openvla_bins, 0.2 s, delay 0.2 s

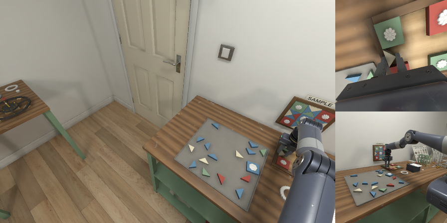R 642 228 829, 2 70 71, 79 43 -45, 27. Base. Camera 771, 0 -72 -70

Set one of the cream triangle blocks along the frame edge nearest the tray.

128 128 128 129 128 128 98 128 128 128
